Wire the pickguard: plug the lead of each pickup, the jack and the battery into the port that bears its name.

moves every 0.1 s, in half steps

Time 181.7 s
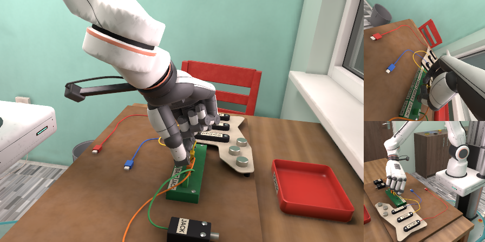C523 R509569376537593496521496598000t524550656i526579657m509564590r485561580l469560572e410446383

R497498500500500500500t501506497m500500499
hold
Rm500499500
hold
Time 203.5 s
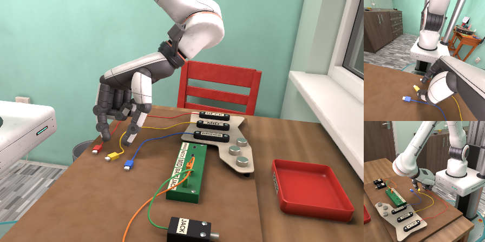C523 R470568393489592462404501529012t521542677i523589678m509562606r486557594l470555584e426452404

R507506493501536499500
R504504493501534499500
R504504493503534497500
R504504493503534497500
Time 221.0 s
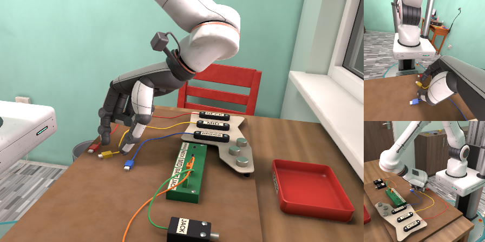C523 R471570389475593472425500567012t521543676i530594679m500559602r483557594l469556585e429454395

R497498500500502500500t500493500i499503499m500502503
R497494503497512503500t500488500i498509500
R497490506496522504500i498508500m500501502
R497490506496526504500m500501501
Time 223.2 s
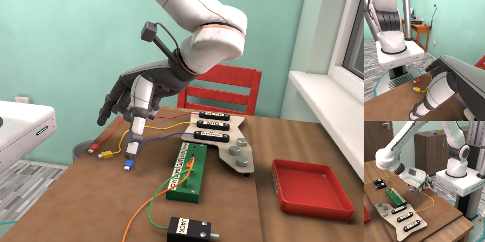C523 R470566391461589476448500585095t521486675i524643677m501562605r484557594l469556585e430455392

Rt500512502i498482502
Rt500515501i499485501
Rt500513500i499487500
Rt500510500i499488500
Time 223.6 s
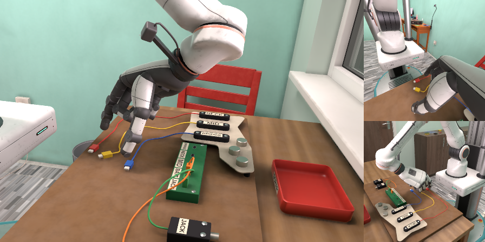C523 R470566391461589476448500585069t522503677i523624678m502562605r484557594l469556585e430455392

Rt500511500i499488500
Rt500512500i499487495
Rt500511500i499488491
Rt500509499i500488484
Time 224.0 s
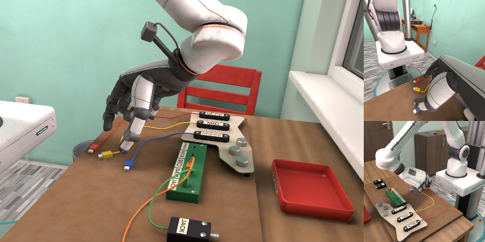C523 R470566391461589476448500585050t521515677i523611673m502561605r484557594l469556585e430455392

Rt500509494i501488483
Rt500510486i501488488
Rt501509484i501489495m501500500
Rt500504490i501489498
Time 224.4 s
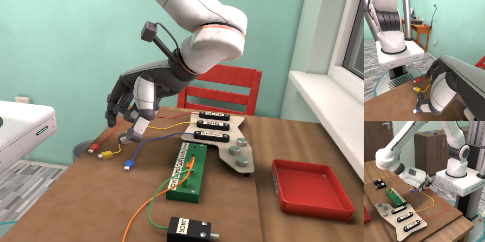C523 R470566391461589476448500585029t522529662i524599658m502560604r484557594l469556585e430455392

Rt501506490i501491499m501501501
Rt502511494
Rt502511495i500493499
Rt501508499
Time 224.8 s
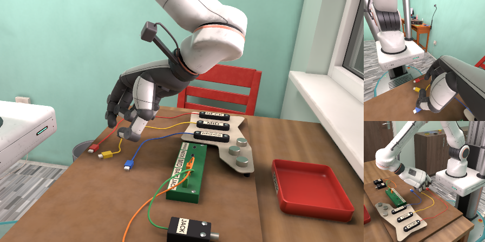C523 R470566391461589476448500585017t524539655i524596658m502560603r484557594l469556585e430455392

Rt500504500
Rt500501500
Rt500501500
Rt500501500
Rt500498500i500496498
Rt500501499i501493497m500502501r500500498l501500498
Rt501502500i501494499m500502503r500500499l501500500
Rt501502499i501495498m500502502l501500499
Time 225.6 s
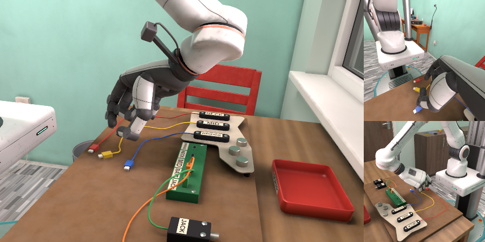C523 R470566391461589476448500585013t524542654i525594657m502560602r484557593l469556584e430455392

Rt501504498i501492497m500502499r500501496l501501497
Rt500507497i501489495m501500496l502501496
Rt500506498m501499495r500501496l502501496
Rt499496502i499500501m500502506r500500504l501499503
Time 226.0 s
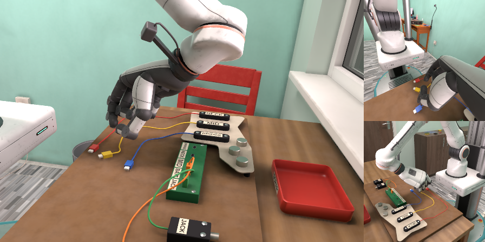C523 R470566391461589476448500585002t525549652i526587654m503559597r484558589l469557580e430455392

Rt500496502i500501501r500500504
Rt499495502i499502502m498501505r499500503
Rt500499501m499501503r499500501
Ri500498500m499501502
Rm500502503
Rm500502502
R497500500
hold
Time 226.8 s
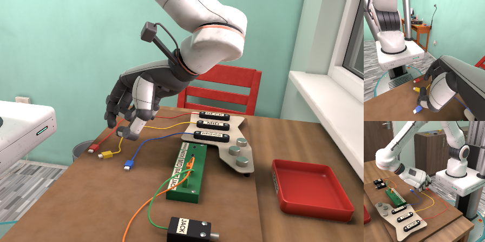C523 R470567391461589476448500585010t524544655i526592657m501559602r484557594l469556585e430455392

hold
hold
R500500500
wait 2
R497500500
hold
R499500499
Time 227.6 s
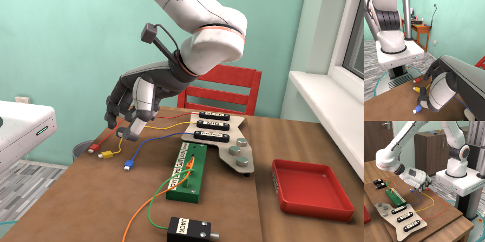C523 R470567391461589476448500585010t524544655i526592657m501559602r484557594l469556585e430455392

R499500499
hold
R497502500
hold
R499502499
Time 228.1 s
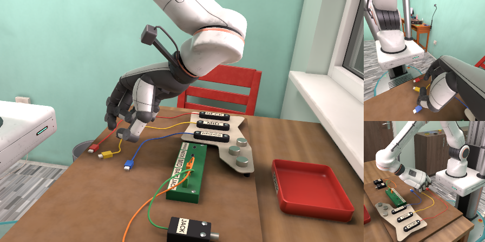C523 R470568391461589476448500585010t524544655i526592657m501559602r484557594l469556585e430455392

R499502499
R497502500
R497502500
R499502499
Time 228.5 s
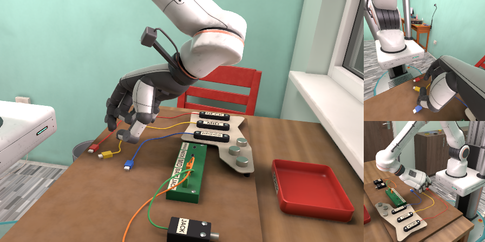C523 R470568391461589476448500585010t524544655i526592657m501559602r484557594l469556585e431455392

R499504499
R497504500
R497504500
R497504500
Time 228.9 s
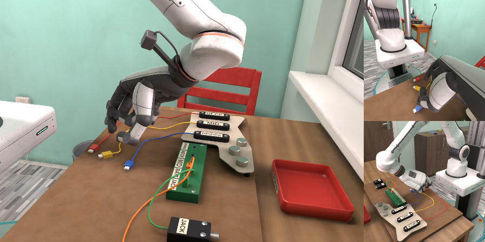C523 R470570391461589476448500585010t524544655i526592657m501559602r484557594l469556585e431456392

R499504499
R499504499
R497504500
R497506500
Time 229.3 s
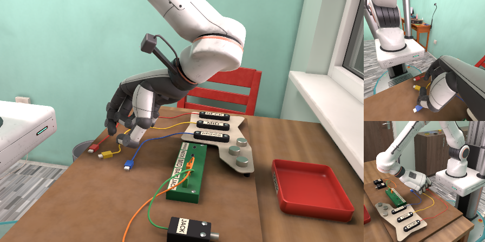C523 R470571391461589476448500585010t524544655i526592657m501559602r484557594l469556585e432456392

R500506500
R500506500
R497506500
R497508500
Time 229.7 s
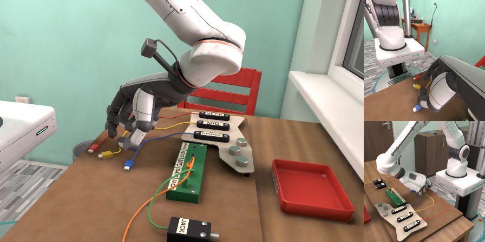C523 R470573391461589476448500585010t524544655i526592657m501559602r484557594l469556585e433457392

R497508500
R499508499
hold
hold
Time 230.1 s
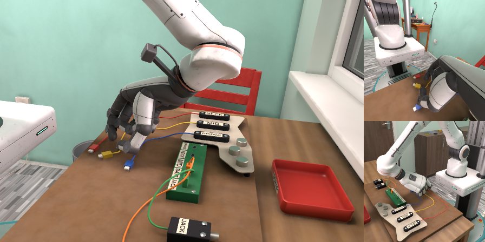C523 R470574391461589476448500585010t524544655i526592657m501559602r484557594l469556585e434458392

R497500500
R497500500
Rt500501500i499496499m501503503
R493502496t500500499i498498499
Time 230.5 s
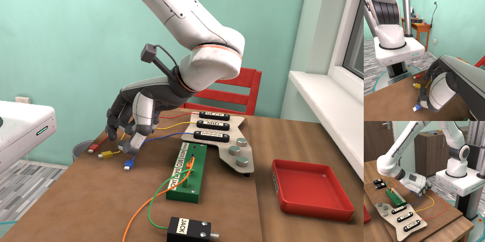C523 R470575391461589476448500585010t524544655i526592658m501559602r484557594l469556585e434458392

R487506493t500503499i499495498m501502501r500500499l501500499
R485510493t500503500i500494499m501502503r500500501l501500500
R487510493501498499500r500500501
Ri500493499r500500501
